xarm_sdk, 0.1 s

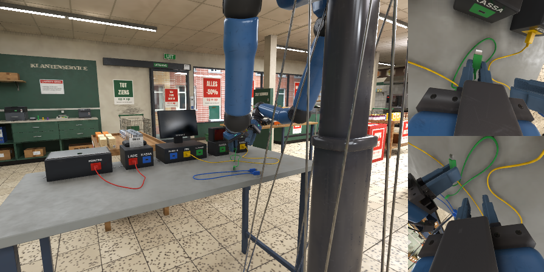R 495 -178 98, -15 51 -85, 28 -80 -53, 28. L 523 -85 64, 35 -30 -89, 1 -95 32, 16. Base. Camera -466 649 320, 87 -48 -15, -48 -87 -1
right.set_servo_cartesian([495.3, -178.0, 98.2, -148.0, -1.4, 18.1])
right.set_gripper_position(252)
left.set_servo_cartesian([523.2, -85.4, 64.0, 160.2, -19.0, 7.1])
left.set_gripper_position(143)
base.move(0.0, 0.0, 0.0)

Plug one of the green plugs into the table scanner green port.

right.set_servo_cartesian([487.6, -193.1, 96.6, -155.7, -3.0, 22.9])
left.set_servo_cartesian([535.6, -85.7, 60.0, 165.9, -19.3, 5.2])
left.set_gripper_position(0)
base.move(0.1, 0.0, 0.0)
